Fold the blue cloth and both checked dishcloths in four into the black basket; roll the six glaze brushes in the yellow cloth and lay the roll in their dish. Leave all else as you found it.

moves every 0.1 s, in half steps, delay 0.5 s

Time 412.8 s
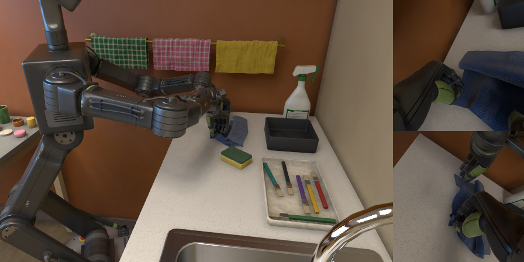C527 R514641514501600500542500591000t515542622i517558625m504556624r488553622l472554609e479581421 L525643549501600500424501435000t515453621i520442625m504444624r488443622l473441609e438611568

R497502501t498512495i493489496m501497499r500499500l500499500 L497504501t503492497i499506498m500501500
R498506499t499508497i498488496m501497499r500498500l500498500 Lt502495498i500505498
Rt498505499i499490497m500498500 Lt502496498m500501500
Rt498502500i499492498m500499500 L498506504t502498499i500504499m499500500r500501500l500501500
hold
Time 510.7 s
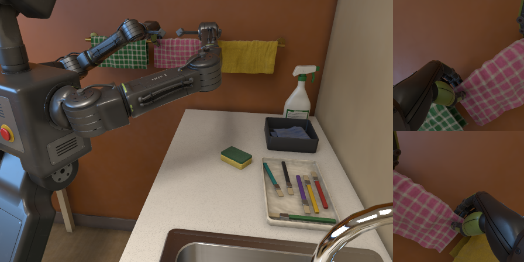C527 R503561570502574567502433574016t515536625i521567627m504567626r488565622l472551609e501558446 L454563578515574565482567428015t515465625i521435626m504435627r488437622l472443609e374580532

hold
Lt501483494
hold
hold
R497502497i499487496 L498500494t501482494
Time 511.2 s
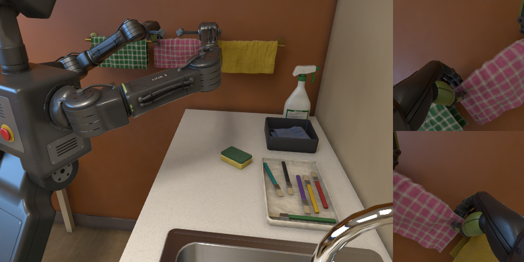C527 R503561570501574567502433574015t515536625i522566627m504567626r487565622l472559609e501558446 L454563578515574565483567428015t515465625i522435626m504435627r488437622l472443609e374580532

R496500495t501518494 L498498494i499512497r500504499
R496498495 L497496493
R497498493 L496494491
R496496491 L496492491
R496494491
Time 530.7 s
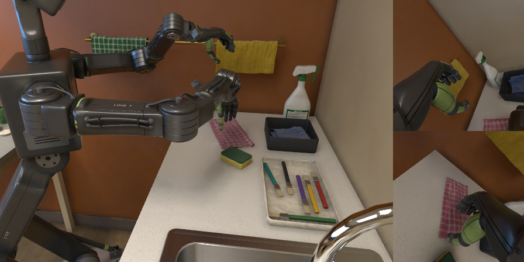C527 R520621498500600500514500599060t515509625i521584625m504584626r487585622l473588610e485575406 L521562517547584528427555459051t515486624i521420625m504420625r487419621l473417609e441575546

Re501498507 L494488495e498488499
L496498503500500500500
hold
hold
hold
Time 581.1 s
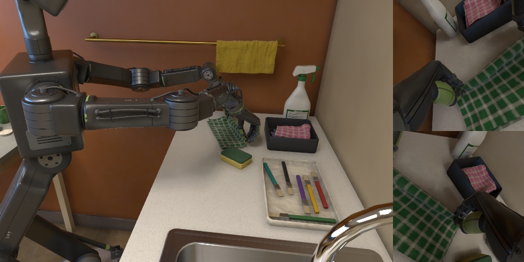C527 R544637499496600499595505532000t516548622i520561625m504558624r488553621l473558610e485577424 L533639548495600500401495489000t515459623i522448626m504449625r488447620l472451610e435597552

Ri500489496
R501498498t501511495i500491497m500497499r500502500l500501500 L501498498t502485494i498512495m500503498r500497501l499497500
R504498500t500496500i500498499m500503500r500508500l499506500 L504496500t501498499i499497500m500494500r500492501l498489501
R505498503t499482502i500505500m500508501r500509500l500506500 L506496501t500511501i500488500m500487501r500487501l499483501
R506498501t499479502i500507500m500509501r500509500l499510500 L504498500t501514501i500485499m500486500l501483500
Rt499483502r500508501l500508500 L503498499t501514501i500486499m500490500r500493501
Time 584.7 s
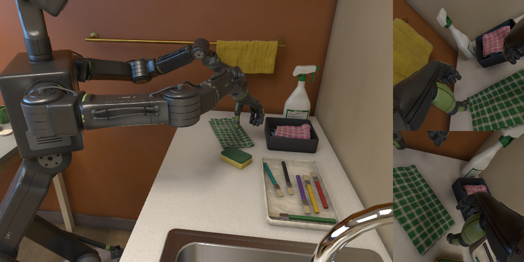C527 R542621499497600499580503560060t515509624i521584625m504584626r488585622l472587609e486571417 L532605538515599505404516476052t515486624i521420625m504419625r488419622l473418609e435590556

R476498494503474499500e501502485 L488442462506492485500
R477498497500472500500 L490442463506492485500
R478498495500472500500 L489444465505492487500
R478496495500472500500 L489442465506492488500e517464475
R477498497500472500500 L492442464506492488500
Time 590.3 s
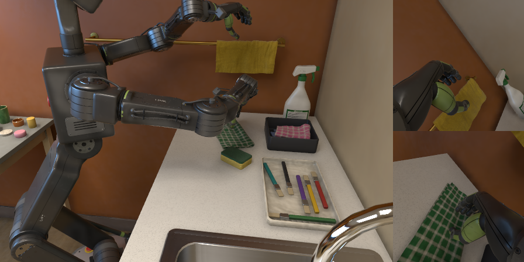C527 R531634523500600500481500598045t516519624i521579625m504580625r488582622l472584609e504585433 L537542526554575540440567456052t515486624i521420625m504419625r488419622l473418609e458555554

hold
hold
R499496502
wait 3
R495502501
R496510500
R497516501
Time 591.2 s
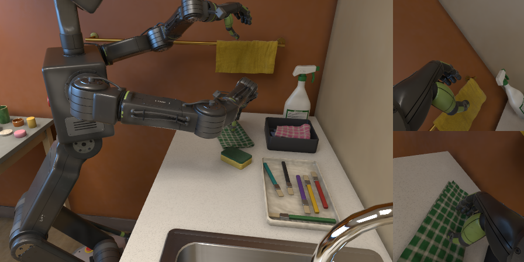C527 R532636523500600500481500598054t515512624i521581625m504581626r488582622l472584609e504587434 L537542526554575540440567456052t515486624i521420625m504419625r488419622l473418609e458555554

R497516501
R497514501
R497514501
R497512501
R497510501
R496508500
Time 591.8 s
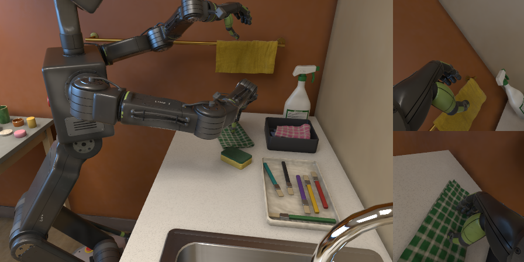C527 R532638523500600500481500598054t515512624i521582625m504581626r488582622l472584609e503588434 L537542526554575540440567456052t515486624i521420625m504419625r488419622l473418609e458555554

Rm500501500
hold
hold
hold
R497508498t500501501
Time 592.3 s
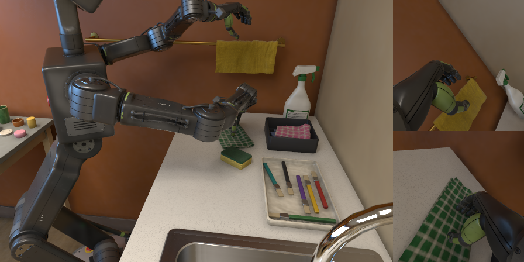C527 R532641524500600500481500598054t515512624i521581625m504581625r488582622l472584609e503590434 L537542526554575540440567456052t515486624i521420625m504419625r488419622l473418609e458555554

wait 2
Rt500505500i500497500m500499500r500494500l500494500
R497508501t501516498i500492500m500496500
Rt502526495i500487499m500493499
R497506498t502525495i500487498m500492499r500496500l500497500
Rt501513497i500489498m500493499r500494500l500494500
R497506498t499500500i500494499m500495500r500492500l500492500
Rt499495502i500498501r500495500l500495500
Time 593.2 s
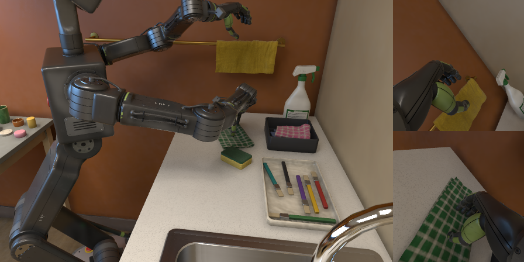C527 R532641523501600500481500598052t515513625i521580625m504581625r488579622l472580609e503590434 L537542526554575540440567456052t515486624i521420625m504419625r488419622l473418609e458555554

Rt499490503i500504501m500501501r500501500l500501500
Rt499485503i500508501m500505501r500506500l500506500
Rt499485502i500509501m500505501r500507500l500506500
R497506498t499486502i500508502m500505502l500504500
Rt499488501i500506501m500504501
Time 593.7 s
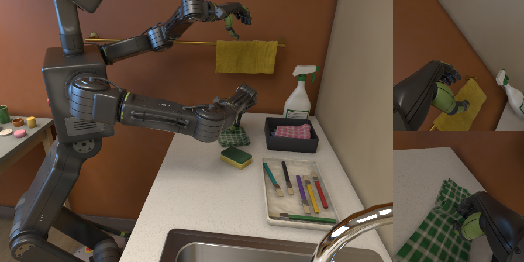C527 R532641524500600501481500598016t516537621i521566623m504570623r488569622l472571609e503590434 L537542526554575540440567456052t515486624i521420625m504419625r488419622l473418609e458555554

Rt500490501m500503501
hold
Rt501505500i500498500m500499500r500494500l500494500
Rt501518497i500491499m500496499
Rt502530493i500485497m500493498
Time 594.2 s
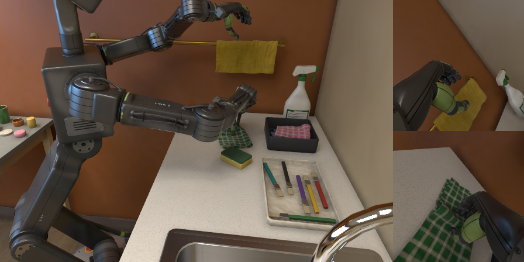C527 R532641524500600500481500598038t515521624i521574625m504574625r488576622l473577609e503590434 L537542526554575540440567456052t515486624i521420625m504419625r488419622l473418609e458555554

Rt503531490i500484496m500492498r500498500
Rt502519493i500488497m500493499r500496500l500497500
Rt500502501i500495500r500494500l500495500
R497504498t499494504i500499501m500499501r500494500l500494500
R497506498t499492504i500500501m500499501r500495500l500495500
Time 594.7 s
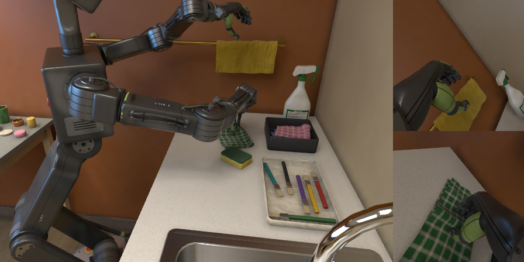C527 R532641524500600500481500598029t515527623i521571625m504573624r488571622l473572609e503590435 L537542526554575540440567456052t515486624i521420625m504419625r488419622l473418609e458555554

Rt499492503i500501501m500499501r500496500l500496500
Rt499493502i500502501l500497500
Rt500495502m500501501r500499500l500499500
Rt500492502i500505501m500502501r500503500l500503500
Rt500489503i500508502m500504502r500507500l500507500
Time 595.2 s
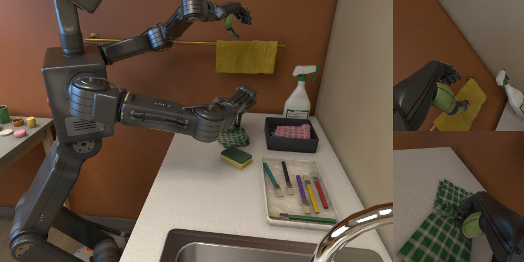C527 R532642524500600501481500598004t516543620i521560623m504565623r488564622l473566609e503590434 L537542526554575540440567456052t515486624i521420625m504419625r488419622l473418609e458555554

Rt500488502i500508501m500504501r500508500l500508500
R497510498t500488502i500507502m500505502l500505500
R497510498t500489501i500506501
Rt500490501m500504501
R497508498i501505501
Rt500503500i500499500m500499500r500494500l500494500
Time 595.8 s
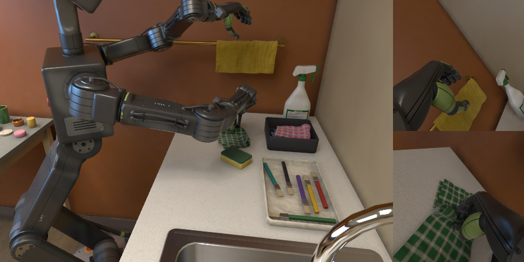C527 R532641524500600501481499598014t515534623i521563624m504565624r488564622l473566609e503590434 L537542526554575540440567456052t515486624i521420625m504419625r488419622l473418609e458555554

R497508498t501516497i500493499m500496499
Rt502527492i500487497m500492498
Rt503529488i500485495m500492497
Rt502519492i500488496m500493498r500497500l500497500
Rt501508497i499493498m500497500r500496500l500497500
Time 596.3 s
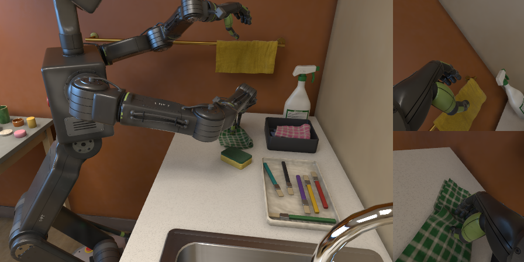C527 R532641524500600500481500598029t515525624i521568625m504569625r488570622l473571609e503590435 L537542526554575540440567456052t515486624i521420625m504419625r488419622l473418609e458555554

R497506498t500503500i499495499m500498501l500497500
Rt500499502i500496500m500499501r500497500l500497500
hold
Rt500498502i500497500r500497500l500497500
Rt500503499i500495499m500497500l500497500
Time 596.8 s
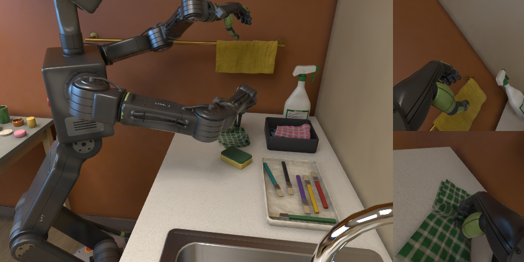C527 R532642524500600500481500598000t517546618i521559623m504561623r488563622l473565609e503590434 L537542526554575540440567456052t515486624i521420625m504419625r488419622l473418609e458555554

Rt500503499m500498500r500498499
Rt501511496i499492498m500496499r500498499
Rt502517492i499488496m500494498
Rt502521489i499486494m500493497l500499500
Rt503522489i499485494m500493497r500498500l500498500
hold
Rt503522489i500484494m501493497
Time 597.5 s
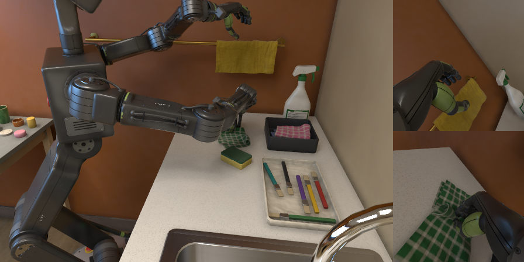C527 R532641524500600501481499598000t516544621i521558624m504559624r488557622l473558609e503590435 L537542526554575540440567456052t515486624i521420625m504419625r488419622l473418609e458555554

Rm501492497
Rt503522488i500483493r500499500l500499500
Rt503523488
R495508497m500492497
hold
Ri498482493r500499500l499499500
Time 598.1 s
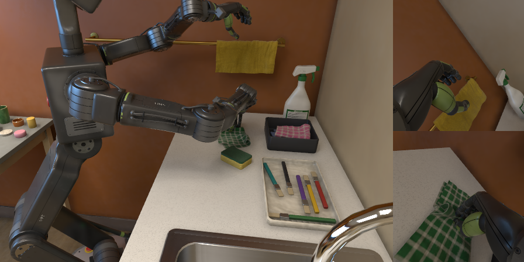C527 R532641524500600501481499598000t516545621i520558625m504558624r488554621l473556609e503590435 L537542526554575540440567456052t515486624i521420625m504419625r488419622l473418609e458555554

Rt502523488
R497490501500502500500l500499500
R497476498497504501500
R498464496497504501500m501493497
R496456495498506499500t503524488r500499500
R497454494500506500500
R498454492500506500500i500481493l500499500
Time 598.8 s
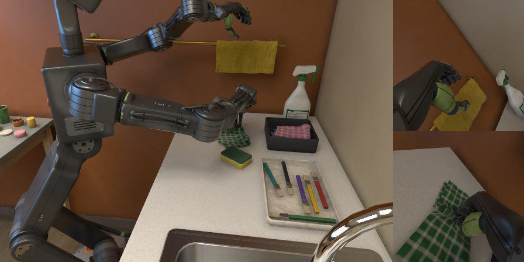C527 R532641524500600501481499598000t516545621i521558625m504555624r488552621l472555609e503590434 L537542526554575540440567456052t515486624i521420625m504419625r488419622l473418609e458555554

R499456490500510500500t503524487
R501456487500516500500i498480492m500492497r500499500l500499500
R504454481500520500500t502524487m500492497l500499500e502472476
R507456476498522499500e502468476
R509458473498522499500i500480492r500499500l500499500
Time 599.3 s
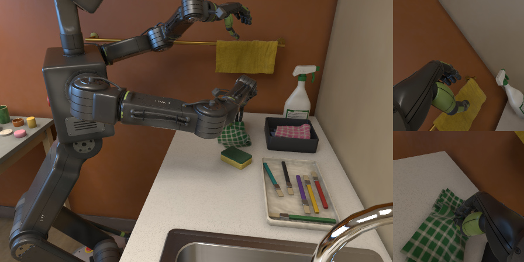C527 R532632522500600500486500599000t516546622i520558625m504555624r488552621l473554609e504586432 L537542526554575540440567456052t515486624i521420625m504419625r488419622l473418609e458555554

R512460472500522500500
R512464475500522500500
R512470479500520500500
R512478484500522500500t504525487i502479492
R510482490498526499500
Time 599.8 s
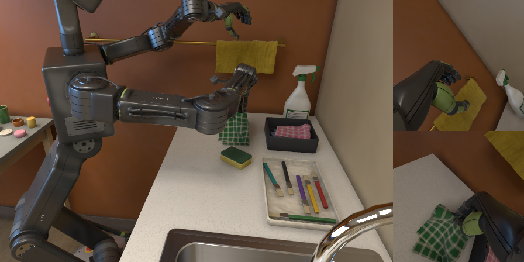C527 R533622519500600500499500600000t515547621i519558626m504553624r488551621l473553609e504579426 L537542526554575540440567456052t515486624i521420625m504419625r488419622l473418609e458555554

R511486493498528499500i501479491l500499500
R510488494500526500500t503525486i500478491m501492496r500499500
R510488494500526500500
R510490494500528500500
R510490494498528499500e498482499
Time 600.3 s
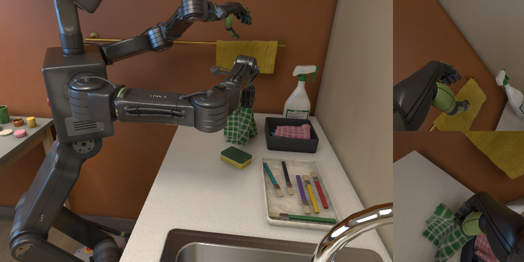C527 R537612511500600500522500598000t516546622i518558626m503553624r488550621l473552609e504574419 L537542526554575540440567456052t515486624i521420625m504419625r488419622l473418609e458555554

R512490495498528499500
R511490497500528500500
R510492499501528498500
R508494498499528497500
R508494498498528499500
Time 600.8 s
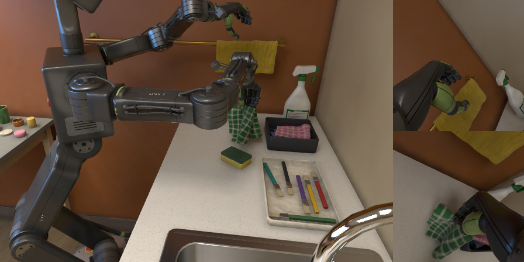C527 R541610509499600500547501588000t515547622i517559626m503553625r488549621l473551609e503571417 L537542526554575540440567456052t515486624i521420625m504419625r488419622l473418609e458555554

R510496499500528500500
R510498499501528498500
R508498498499528497500
R506496501500526496500
R507496504500526496500
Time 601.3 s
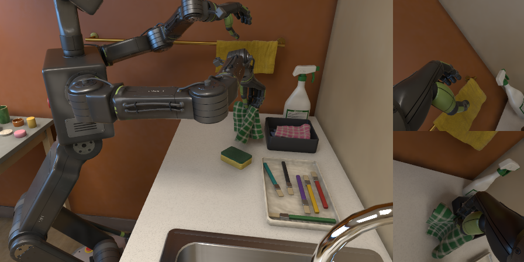C527 R545608508500600499569500573000t516547622i517559626m504553625r488549621l473551609e503568418 L537542526554575540440567456052t515486624i521420625m504419625r488419622l473418609e458556554

R507498504500528496500
R509498505501528494500
R508498507501528494500e502492524
R508496507502528497500e502488529
R507496508502528497500e502496529
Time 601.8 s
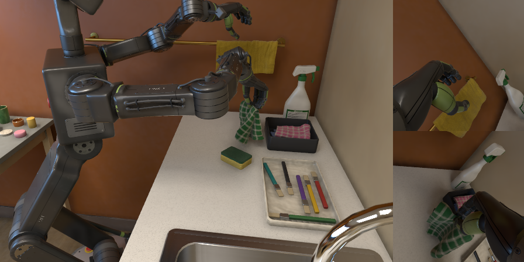C527 R548608507501600500585499552000t516547622i517559626m504553625r488549621l473551609e504566421 L537542526554575540440567456052t515486624i521420625m504419625r488419622l473418609e458556554

R507500508500528496500e502504533
R506498510500526496500e501500535
R503498506500520496500e500500528
R501496503499510497500
hold
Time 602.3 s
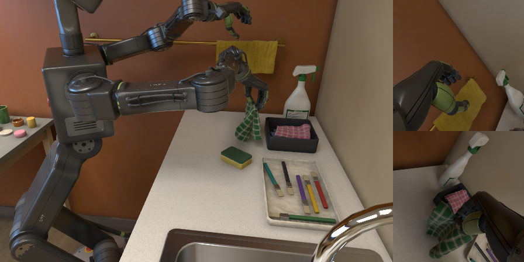C527 R551607509506600501596494527000t516547622i517559626m504552625r488549621l473551609e504564427 L537542526554574540440567456052t515486624i521420625m504419625r488419622l473418609e458555554

R497498501500500500500
hold
hold
hold
hold
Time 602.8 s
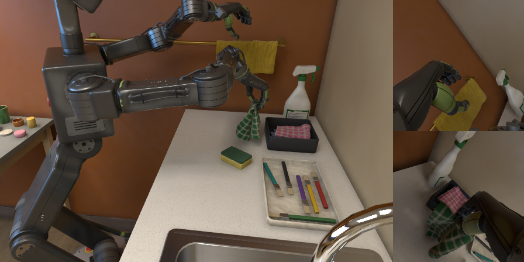C527 R553608510509600500599491508000t516547622i517559626m504552625r488549621l473551609e504564433 L537542526554575540440567455052t515486624i521420625m504419625r488419622l473418609e458555554

hold
hold
hold
hold
R493476492501494503500
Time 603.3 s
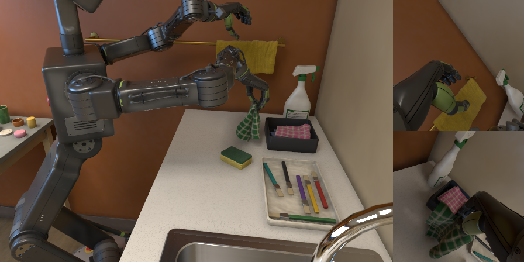C527 R553608510509600500599491507000t516547622i517559626m504552625r488549621l473551609e504564433 L537542526554575540440567456052t515486624i521420625m504419625r488419622l473418609e458555554

R488456484500490504500
R488448481500488504500
R488452481499488506500
R487452483500488507500
R487452483500488507500e495478481
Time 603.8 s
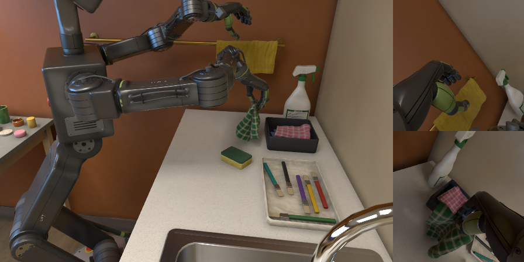C527 R553607510508600500599492508000t516547622i517559626m504552625r488549621l473551609e504564433 L537542526554575540440567456052t515486624i521420625m504419625r488419622l473418609e458555554

R488450484500488504500e494476483
R488454484500490504500 L496498502
R492470491500494504500
hold
R497498501
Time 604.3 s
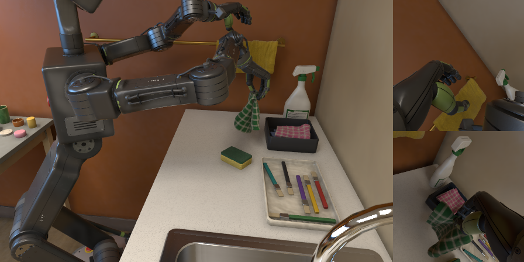C527 R550595505503600501598497519000t516547622i517559626m504552625r488549621l473551609e504560427 L537542526554575540440567456052t515486624i521420625m504419625r488419622l473418609e458555554

hold
hold
B497498499
B487490494
B475481489
